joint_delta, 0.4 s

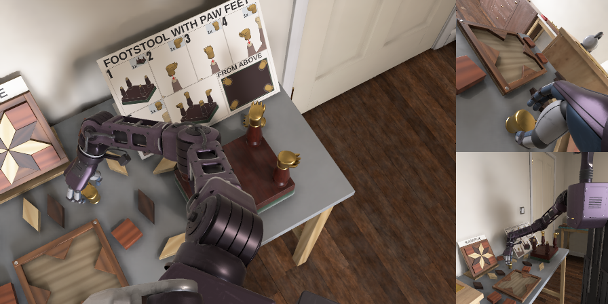R joints 28 42 -35 61 -90 63 100, 475 -268 53, 0 1 -100, 35 94 1, 43, tips 13 12 104, 20 67 105, 5 68 105, -8 34 55, -18 33 50. Torso joints 811. Base. Camera -27 47 1314, 16 -39 -91, -93 -37 -1

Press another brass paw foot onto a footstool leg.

R502488498474500495480488t500505500i500492500m500492500r500500501l500500500 B500500500
